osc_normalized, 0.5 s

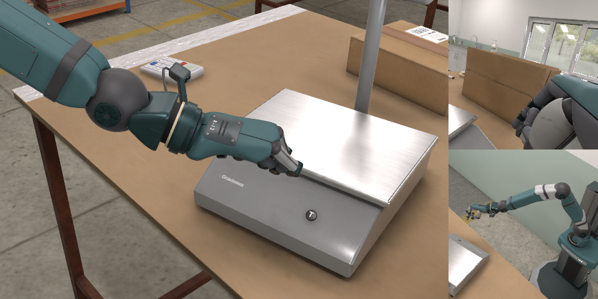R 561 -512 196, 61 -19 -77, 22 -89 39, 0, tips 21 44 80, 18 48 124, 6 44 75. Camera 136 -887 605, 54 63 -56, 76 -65 0

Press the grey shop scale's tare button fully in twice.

done
